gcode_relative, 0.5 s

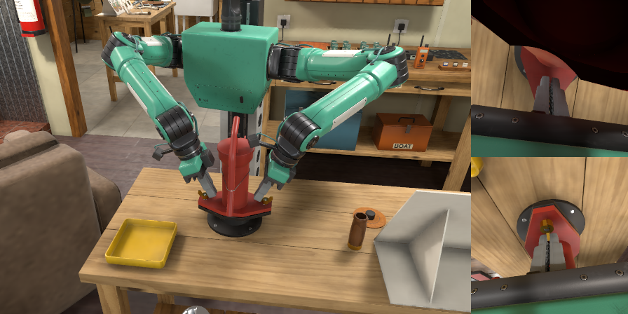R 681 150 85, -8 41 -91, -98 -18 1, 3. L 658 273 86, 8 -41 -91, -98 -18 -1, 3. Base. Camera 1452 444 677, -83 -25 -51, -29 96 1

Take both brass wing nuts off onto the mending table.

T1 G91 G1 X-4.3 Y-0.9 Z1.2 A0.0 B0.0 C18.7 S0.0
T2 G91 G1 X4.8 Y2.6 Z0.7 A-0.2 B0.2 C18.3 S0.0
